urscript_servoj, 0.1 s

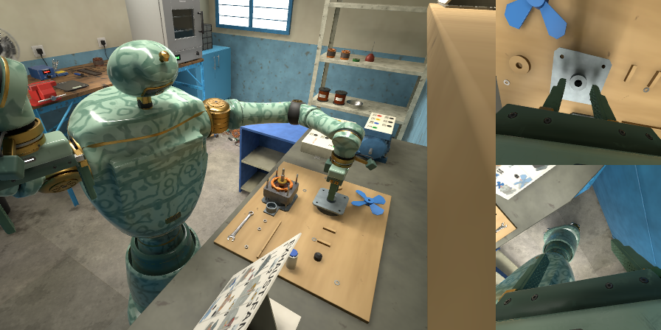R joints 154 64 -93 122 -105 147 -172, 318 -278 316, 0 0 -100, 0 -100 0, 110. L joints 93 68 -74 97 -134 121 3, 504 415 78, 0 1 -100, 28 -96 -1, 44. Torso joints 239. Base. Camera 778 -272 633, -59 59 -56, 69 72 3
servoj([2.6855, 1.1108, -1.6189, 2.1344, -1.8279, 2.5732, -3.0068]) # right
rq_move(0) # right
servoj([1.6189, 1.1907, -1.2953, 1.6872, -2.3456, 2.1039, 0.0438]) # left
rq_move(154) # left
set_torso([0.239])
set_base([0.000, 0.000, 0.0000])

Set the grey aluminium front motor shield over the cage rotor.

servoj([1.6072, 1.1917, -1.2929, 1.6896, -2.3438, 2.0910, 0.0521]) # left
set_base([0.000, 0.000, 0.0001])
